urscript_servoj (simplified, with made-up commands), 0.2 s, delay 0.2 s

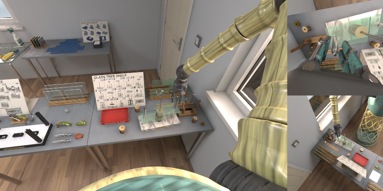R joints 138 43 -1 111 -62 -33 64, 624 -490 225, 0 0 -100, 64 77 0, 35. Torso joints 811. Base. Head -23 45. Camera 126 -32 894, 65 -27 -71, -38 -92 0
servoj([2.4031, 0.7463, -0.0227, 1.9366, -1.0788, -0.5808, 1.1216])
rq_move(174)
set_torso([0.811])
set_base([0.000, 0.000, 0.0000])
set_head([-0.3943, 0.7820])

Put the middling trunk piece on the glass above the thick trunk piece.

servoj([2.5998, 0.7805, -0.0649, 2.0332, -1.0633, -0.6246, 1.1247])
set_base([0.000, 0.000, -0.0002])
set_head([-0.3919, 0.7816])
